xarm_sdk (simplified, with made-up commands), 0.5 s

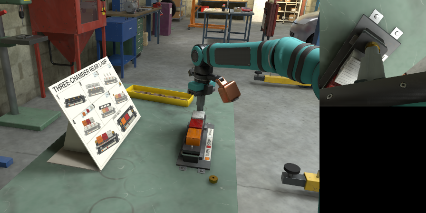R 233 -641 84, -1 0 -100, -89 -46 1, 0. Camera 604 386 546, -18 -90 -39, -98 18 3
arm.set_servo_cartesian([233.3, -640.5, 83.6, 179.7, 0.1, -62.7])
arm.set_gripper_position(0)

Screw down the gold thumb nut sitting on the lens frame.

arm.set_servo_cartesian([234.2, -640.8, 88.3, 180.1, 0.1, -24.5])
arm.set_gripper_position(3)
